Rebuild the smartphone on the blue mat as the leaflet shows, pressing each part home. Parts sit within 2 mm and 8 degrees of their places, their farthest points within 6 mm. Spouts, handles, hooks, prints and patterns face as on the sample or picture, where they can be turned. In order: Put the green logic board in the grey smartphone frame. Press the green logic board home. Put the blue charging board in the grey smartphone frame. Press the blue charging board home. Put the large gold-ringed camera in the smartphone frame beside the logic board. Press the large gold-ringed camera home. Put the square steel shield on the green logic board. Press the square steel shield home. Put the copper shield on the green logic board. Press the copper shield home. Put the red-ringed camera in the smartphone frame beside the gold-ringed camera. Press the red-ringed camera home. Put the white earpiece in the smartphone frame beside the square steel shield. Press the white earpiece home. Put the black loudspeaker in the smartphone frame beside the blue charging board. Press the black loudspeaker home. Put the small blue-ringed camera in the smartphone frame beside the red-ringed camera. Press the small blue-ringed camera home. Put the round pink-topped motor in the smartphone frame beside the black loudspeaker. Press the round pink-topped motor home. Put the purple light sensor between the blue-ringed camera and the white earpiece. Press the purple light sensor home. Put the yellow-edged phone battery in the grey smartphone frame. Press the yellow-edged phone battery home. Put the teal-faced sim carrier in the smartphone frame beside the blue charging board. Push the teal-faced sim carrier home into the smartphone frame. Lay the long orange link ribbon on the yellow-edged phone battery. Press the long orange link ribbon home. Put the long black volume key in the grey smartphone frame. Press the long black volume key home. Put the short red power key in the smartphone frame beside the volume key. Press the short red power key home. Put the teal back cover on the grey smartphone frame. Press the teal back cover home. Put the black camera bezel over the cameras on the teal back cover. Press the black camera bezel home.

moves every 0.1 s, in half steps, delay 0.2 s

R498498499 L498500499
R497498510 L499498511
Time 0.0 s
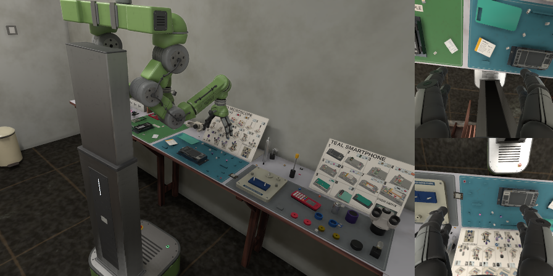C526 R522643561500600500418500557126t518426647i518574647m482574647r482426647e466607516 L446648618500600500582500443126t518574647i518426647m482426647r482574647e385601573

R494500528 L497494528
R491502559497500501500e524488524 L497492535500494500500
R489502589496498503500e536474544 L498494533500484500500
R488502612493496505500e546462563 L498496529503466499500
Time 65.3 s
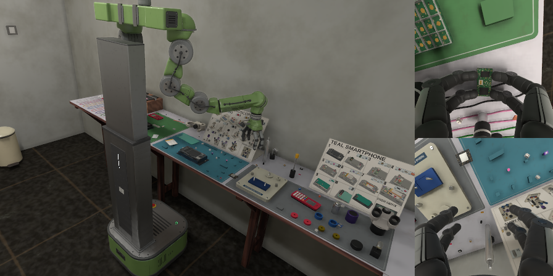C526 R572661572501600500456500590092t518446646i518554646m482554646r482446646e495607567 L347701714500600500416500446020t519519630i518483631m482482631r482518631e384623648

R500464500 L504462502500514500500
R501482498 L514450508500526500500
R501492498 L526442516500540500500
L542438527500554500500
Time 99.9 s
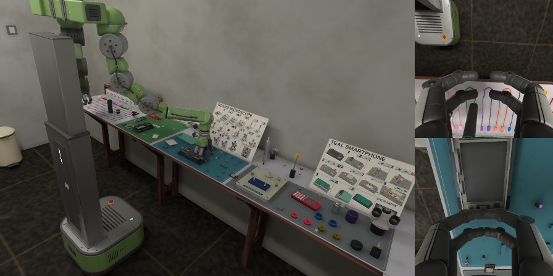C526 R506694575502600498565500576000t518493630i518505630m482506631r482494631e430614571 L279676716500600500422500563018t519517631i518483631m482483631r482517631e309619646

R493522496
hold
hold
R492492498t500505498i500490496m500488492r500512492
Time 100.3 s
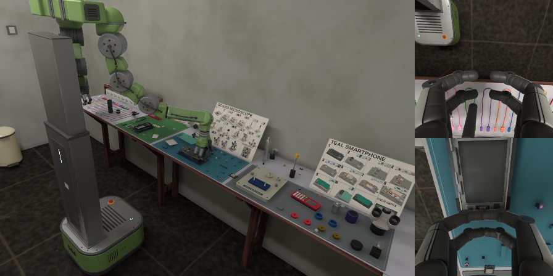C526 R506695575502600498565500576000t518494628i518505628m482506631r482494631e431614571 L278676716500600500422500563018t519517631i518483631m482483631r482517631e309619646

R486464497500502500500t500499501i500499500m500497496r500503496
R463442496499514497500t500493502i500508501m500507499r500493499
R432440496500528500500t500491501i500512501m500510499r500490499
R413450497500538500500t500492502m500509501r500491501
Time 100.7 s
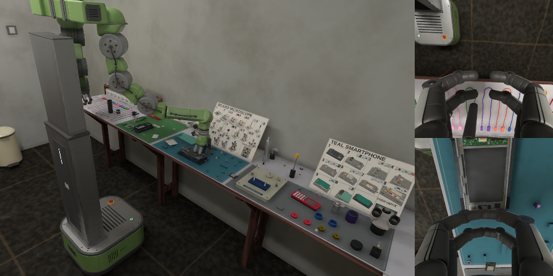C526 R505691575502600499566500575000t518492629i518505629m482506630r482494630e428615571 L279676716500600500422500563018t519517631i518483631m482483631r482517631e309619646

R415462498500540500500t500496500m500506501r500494501
R428476498499530502500
R449486498499516502500
R474494498
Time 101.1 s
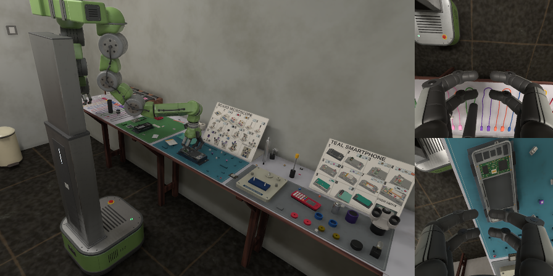C526 R488681574502600498582499557016t518484631i518516630m482515631r482485631e412617570 L279676716500600500422500563018t519517631i518483631m482483631r482517631e309619646

hold
R498500499
hold
hold
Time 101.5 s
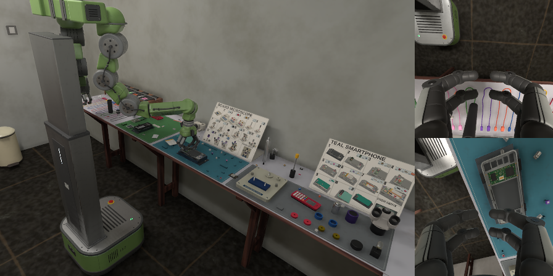C526 R483680574502600498585500553016t518484630i518516630m482516631r482484631e405618570 L279676716500600500422500563018t519517631i518483631m482483631r482517631e309619646

B502496500
B504490500
B507482500
B510474500
B514466500
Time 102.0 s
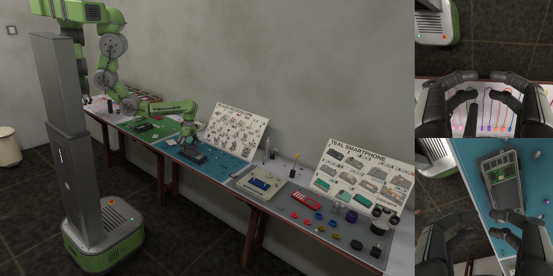C526 R484680574502600497584500553016t518484630i518516630m482516631r482484631e407618570 L280677716500600500422500563018t519517631i518483631m482483631r482517631e311619645

B517459500
B519453499
B521448499
B523443500
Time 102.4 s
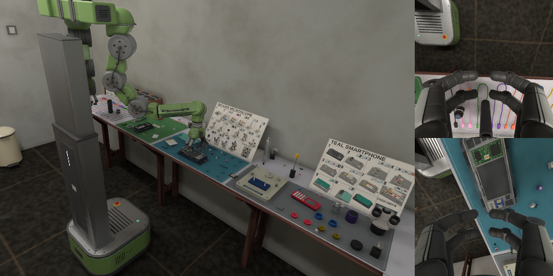C526 R498680569502600498585500553016t518484630i518516630m482516631r482484631e421618566 L294676712500600500422500563018t519517631i518483631m482483631r482517631e325619641

B524440500
B526436500
B527433499
B528430499
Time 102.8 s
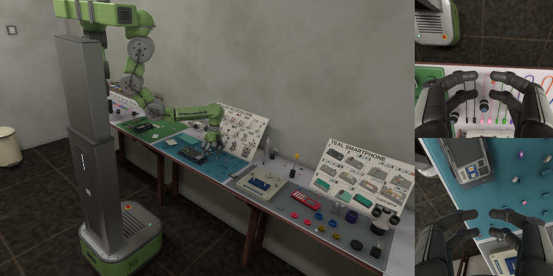C526 R521680562502600497585500553016t518484630i518516630m482516631r482484631e444618558 L317676704500600500422500563018t519517631i518483631m482483631r482517631e348619634

B528430499
B528430500
B528432500
B527433500
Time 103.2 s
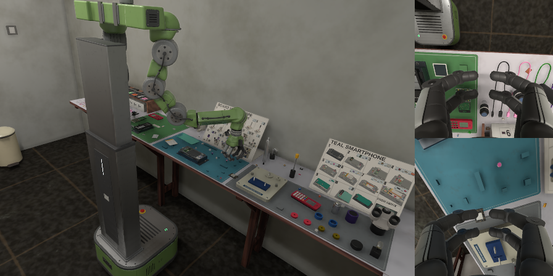C526 R550680552502600497585500553016t518484630i518516630m482516631r482484631e473618549 L347676695500600500422500563018t519517631i518483631m482483631r482517631e377619625

B526437499
B524439499
B523444500
B521449500
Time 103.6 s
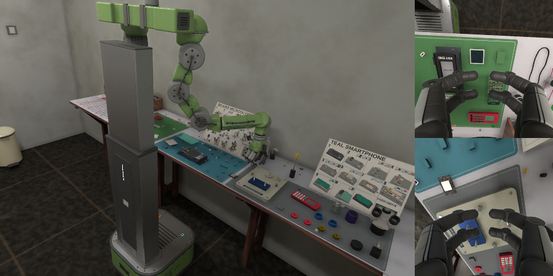C526 R579680543501600498585500553016t518484630i518516630m482516631r482484631e501618540 L375676686500600500422500563018t519517631i518483631m482483631r482517631e405619616

B518455500
B515461499
B513468500
B510475500
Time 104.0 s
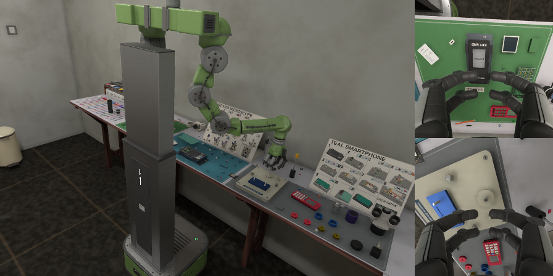C526 R601681536501600498585500553016t518484630i518516630m482516631r482484631e523618533 L398676679500600500422500563018t519517631i518483631m482483631r482517631e427619609

B507483500
B504491500
hold
hold
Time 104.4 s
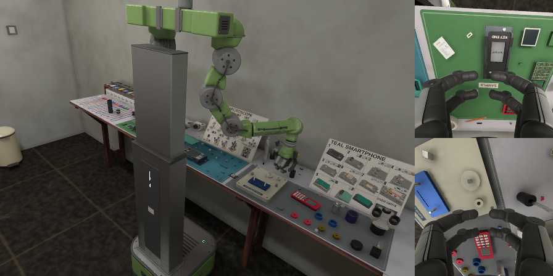C526 R613680532501600498585500553016t518484630i518516630m482516631r482484631e534618529 L409676675500600500422500563018t519517631i518483631m482483631r482517631e439619605

hold
hold
hold
hold
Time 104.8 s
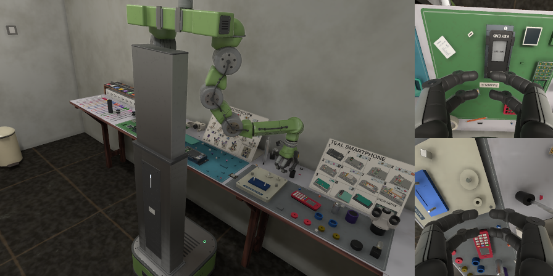C526 R612680532502600497585500553016t518484630i518516630m482516631r482484631e535618529 L409676676500600500422500563018t519517631i518483631m482483631r482517631e439619605

hold
hold
hold
hold
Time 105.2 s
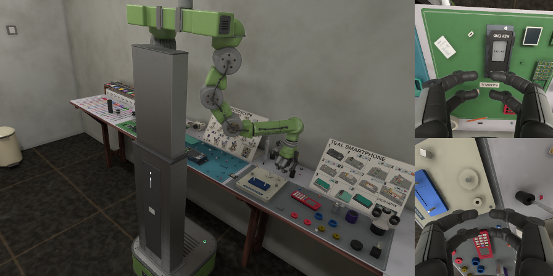C526 R613680532501600498585500553016t518484630i518516630m482516631r482484631e535618529 L409676675500600500422500563018t519517631i518483631m482483631r482517631e439619605

R499478506
R502456517
R506428531500502500500
R509410543502506501500
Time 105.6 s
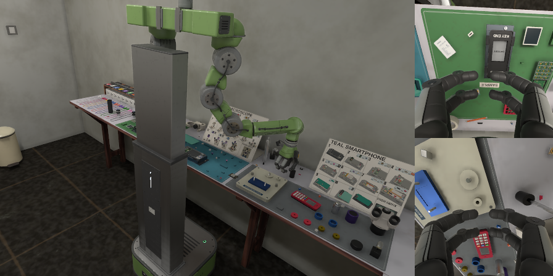C526 R613679533502600498585500553016t518484630i518516630m482516631r482484631e535618529 L409676676500600500422500563018t519517631i518483631m482483631r482517631e439619605

R513406552502508501500
R516420559502508501500
R526446566502506501500
R535472575501508503500
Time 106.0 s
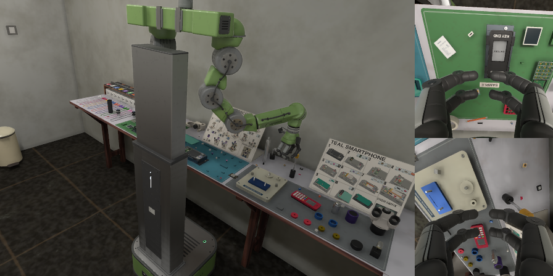C526 R615662541502600498587500550016t518484630i518516630m482516631r482484631e539613531 L409676675500600500422500563018t519517631i518483631m482483631r482517631e439619605

R540498582501510503500
R543520586502510501500
R540552582503510499500
R534580572503510499500
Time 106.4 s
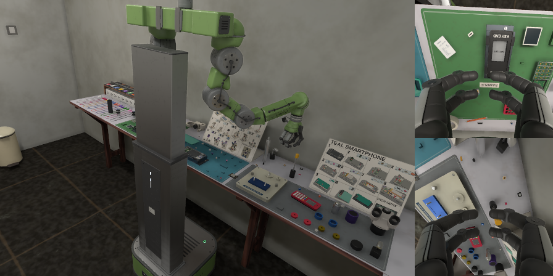C526 R621655556500600498589501545016t518484630i518516630m482516631r482484631e549610536 L409676675500600500422500563018t519517631i518483631m482483631r482517631e439619605

R524604553503510499500
R515616535504510497500
R509612518504508497500
R503598506504506497500
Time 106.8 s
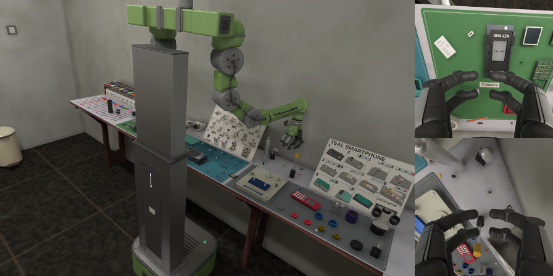C526 R628670572499600498592502539016t518484630i518516630m482516631r482484631e558612543 L409676676500600500422500563018t519517631i518483631m482483631r482517631e439619605

R500578500
R498560499
R499536497
R499520497
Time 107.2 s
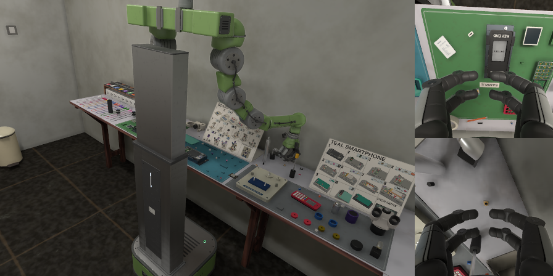C526 R630690575499600499594501534016t518484630i518516630m482516631r482484631e560614545 L409676675500600500422500563018t519517631i518483631m482483631r482517631e439619605

hold
R496504498
hold
R498502499
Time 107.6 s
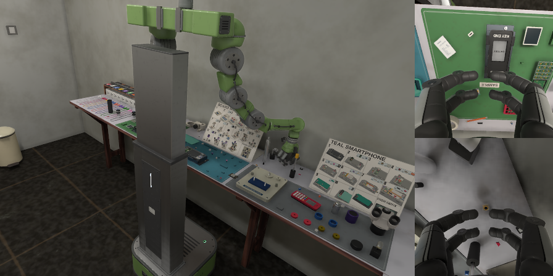C526 R630696575500600500594500534016t518484630i518516630m482516631r482484631e561615545 L409676675500600500422500563018t519517631i518483631m482483631r482517631e439619605

hold
hold
R499498497
hold
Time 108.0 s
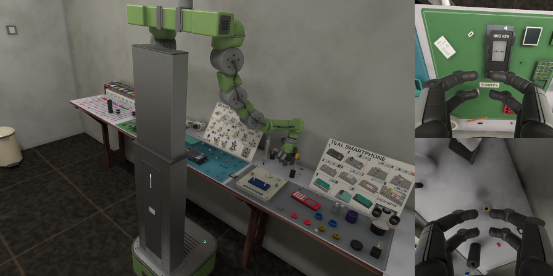C526 R630696575500600500594500534016t518484630i518516630m482516631r482484631e561615545 L409676675500600500422500563018t519517631i518483631m482483631r482517631e439619605

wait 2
R503506499500494500500
R507514499500488500500
R507520499500486500500
R507522499500488500500
R503518499
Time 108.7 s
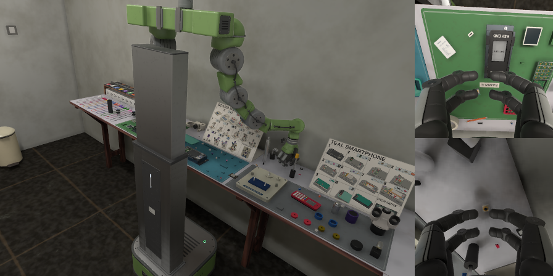C526 R630698575500600500592500538016t518484630i518516630m482516631r482484631e562614545 L409676675500600500422500563018t519517631i518483631m482483631r482517631e439619605

R501512498
hold
hold
hold
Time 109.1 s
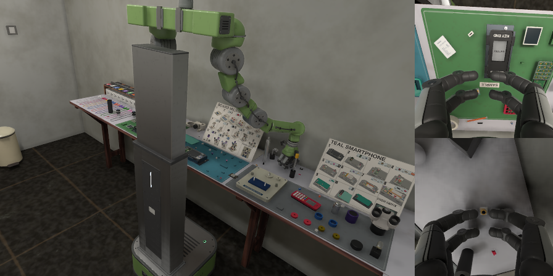C526 R631702575500600500590501543016t518484630i518516630m482516631r482484631e565613546 L409676676500600500422500563018t519517631i518483631m482483631r482517631e439619605

R498500499t500506500i500495500m500495500r500505500
hold
Rm500495500r500505500
Rt500503500i500495500m500495500r500505500
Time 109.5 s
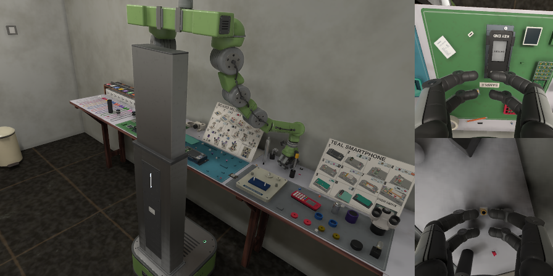C526 R631702575500600500590500543012t518487630i518514630m482514631r482486631e565613546 L409676675500600500422500563018t519517631i518483631m482483631r482517631e439619605

Rt500498500i500501500m500495500r500505500
Rm500495500r500505500
Rt500500499i500499499m500499499r500501499
Rt500503499i500495498m500497498r500503498
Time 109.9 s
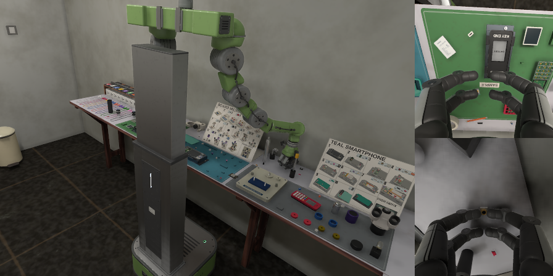C526 R631702575500600500590500543008t518488631i518512631m482508631r482492631e565613546 L409676675500600500422500563018t519517631i518483631m482483631r482517631e439619605

Rt500505498i500492497m500495496r500505496
Ri500494497m500496497r500504497
Ri500493497m500496498r500504498
Rt500505498m500496498r500504498
Rt500505497i500491496m500495497r500505497
Rt500506497m500494497r500506497
hold
R498496499t500505497m500495497r500505497 L493498492
R498490499i500492496m500496498r500504498 L483500482
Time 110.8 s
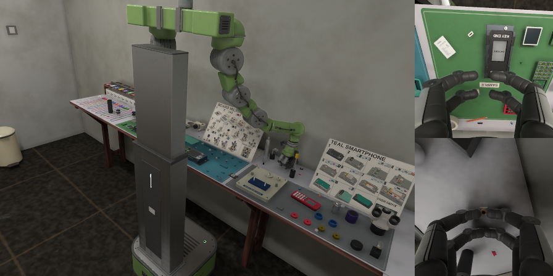C526 R631702575500600500590500543007t518489631i518512631m482506629r482494629e565613546 L409676675500600500422500563018t519517631i518483631m482483631r482517631e439619605

R501482498 L466500466
R501476498i500493496 L450500449
R499466497501498498500t500504497 L435498434
R496456498500496500500m500497498r500503498 L423500423
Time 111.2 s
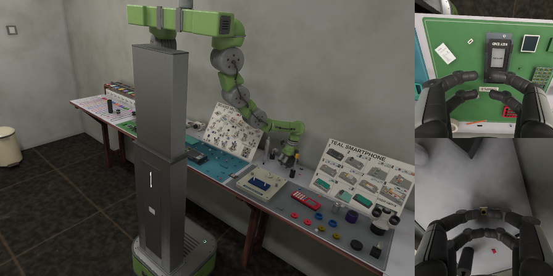C526 R632700575500600500590500543007t518489631i518512631m482506629r482494629e564613546 L405676671500600500422500563018t519517631i518483631m482483631r482517631e439619603

R499432497500486500500 L420500421
R502406496500472500500t500504498 L423502423
R500388491500458500500e494478494 L434502433
R500378487499446502500 L443500445
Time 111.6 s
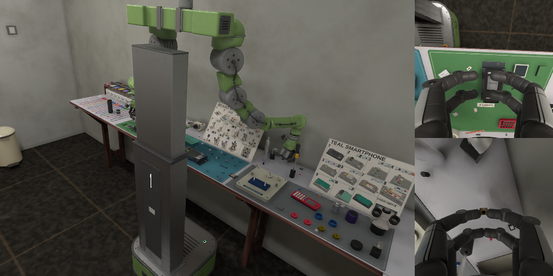C526 R631689574501600500587500549007t518489630i518512631m482506629r482494629e561614545 L390676656501600501422500563018t519517631i518483631m482483631r482517631e440619598

R502382474499440502500i500494497 L456500459
R505394460499438502500 L469500470
R508418438499438502500 L481500481
R511442415499434502500
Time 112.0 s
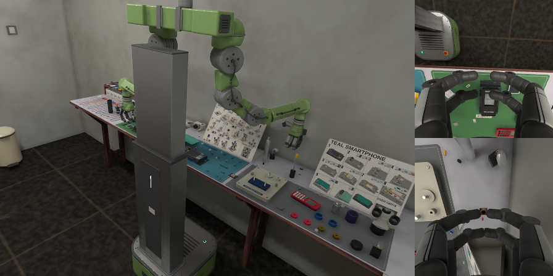C526 R632665571501600500563499578007t518489631i518512631m482506629r482494629e560609543 L379677645501600500422500563018t519517631i518483631m482483631r482517631e439618597

R513468394499430502500
R516486380499426502500 L501498498
R515506381499430502500
R513520394500438500500
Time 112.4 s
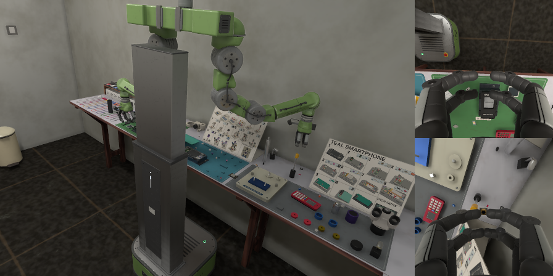C526 R634654553500600501520499598007t518489631i518512631m482506629r482494629e560605537 L378677644500600500422500563018t519517631i518483631m482483631r482517631e438618597

R510542408498444499500e503498470
R511568415498444499500
R508584425498450499500
R507584436498460499500
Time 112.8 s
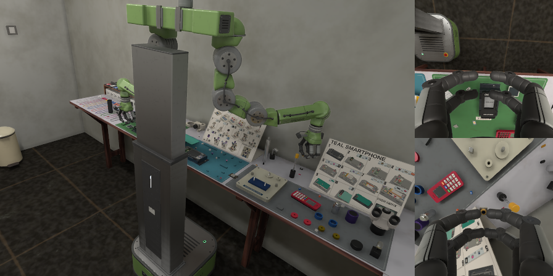C526 R637660532500600501477499597007t518489631i518512631m482506629r482494629e561603530 L378676643500600500422500563018t519517631i518483631m482483631r482517631e438618596

R506574451499472497500
R504558463499486497500
R501538476
hold
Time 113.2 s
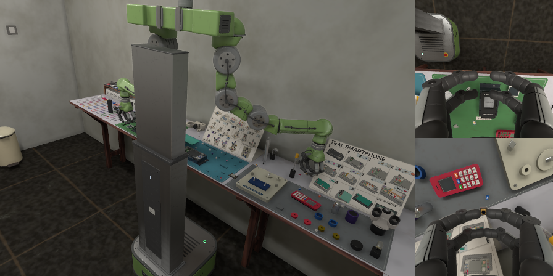C526 R639677520499600500453499588007t518489631i518512631m482506629r482494629e563606525 L378676644500600500422500563018t519517631i518483631m482483631r482517631e438618597

hold
R497498501
hold
hold
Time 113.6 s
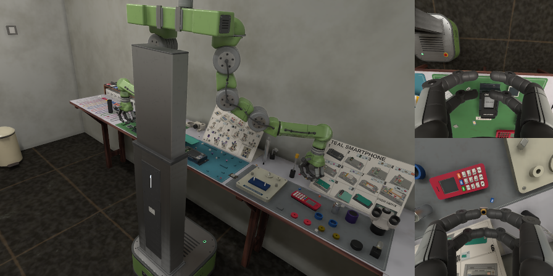C526 R639680518500600500452500588007t518489631i518512631m482506629r482494629e563607524 L378676644500600500422500563018t519517631i518483631m482483631r482517631e438618596

L498500499
L497502501
hold
hold
hold
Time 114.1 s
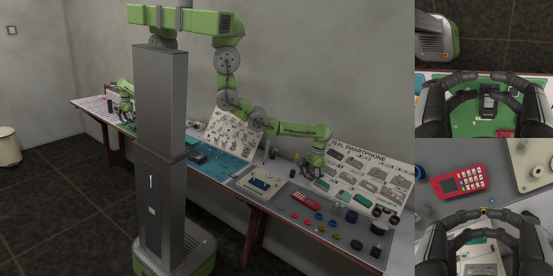C526 R639680518500600500452500588007t518489631i518512631m482506629r482494629e563607524 L378677644500600500422500563018t519517631i518483631m482483631r482517631e438618597

B500501500
B499505500
B497511500
R497498501 B496518500
B495524500
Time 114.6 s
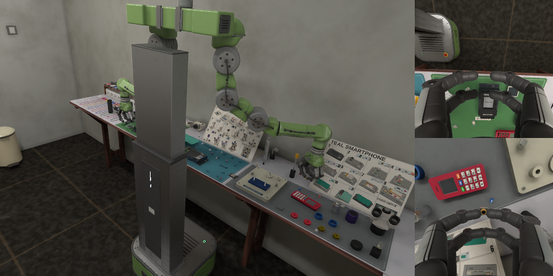C526 R639681518500600500452500588007t518489631i518512631m482506629r482494629e563607525 L377676644500600500422500563018t519517631i518483631m482483631r482517631e438618597

B493530500
B491535500
B490540499
B490545499
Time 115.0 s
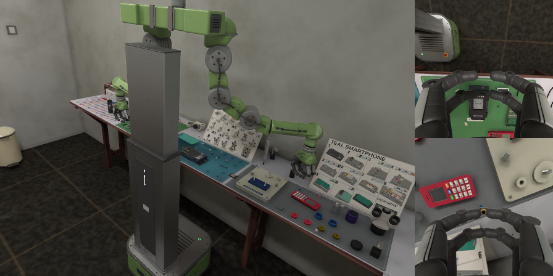C526 R629680523500600500452500588007t518489631i518512631m482506629r482494629e554607529 L367677649500600500422500563018t519517631i518483631m482483631r482517631e429618601

B489550499
B487554500
B486558500
B485562500
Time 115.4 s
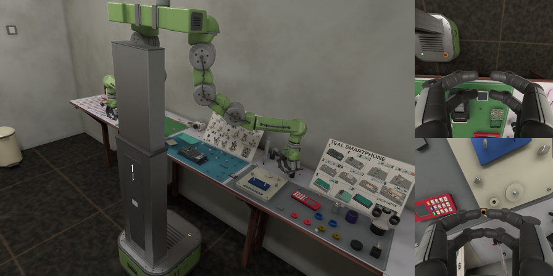C526 R612681531500600500453500588007t518489631i518512631m482506629r482494629e538607537 L350676658500600500423500563018t519517631i518483631m482483631r482517631e413618610

B485565499
B484567499
L498500499 B484570500
B483572500
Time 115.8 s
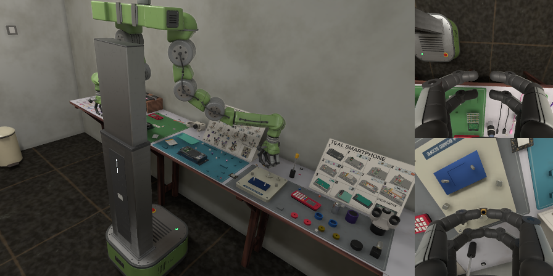C526 R588680543500600500453500588007t518489631i518512631m482506629r482494629e515607548 L327677670500600500423500563018t519517631i518483631m482483631r482517631e390618621

B483573499
B483573499
B483573500
B483573500
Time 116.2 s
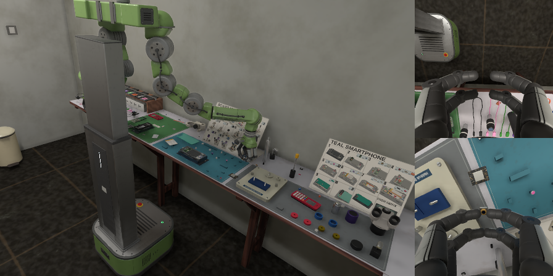C526 R561680557500600500453500588007t518489631i518512631m482506629r482494629e488607562 L300676684500600500423500564018t519517631i518483631m482483631r482517631e363618635

B483572499
B484570499
B484568500
B485566500
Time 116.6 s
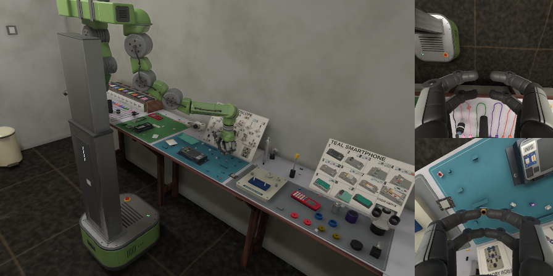C526 R533680570500600500453500588007t518489631i518512631m482506629r482494629e461607575 L272677698500600500423500564018t519517631i518483631m482483631r482517631e336618649

B485563499
B486559499
B487555500
B488551500
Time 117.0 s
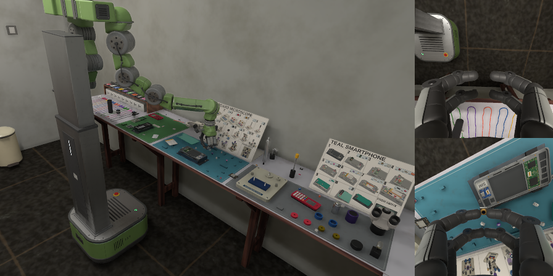C526 R509680583500600500453500588007t518489631i518512631m482506629r482494629e436607588 L248677711500600500423500564018t519517631i518483631m482483631r482517631e311618661

B489547500
B490542499
B492537500
B493531500
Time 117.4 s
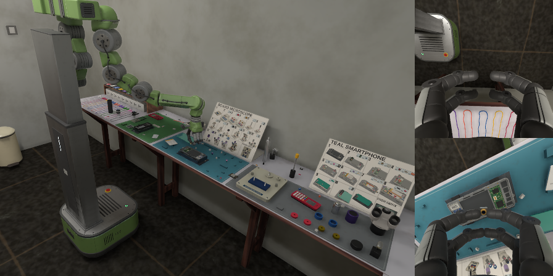C526 R490680592500600500453500588007t518489631i518512631m482506629r482494629e416607598 L229677720500600500423500564018t519517631i518483631m482483631r482517631e291618671

B494525500
B495519499
B497514500
B499507500
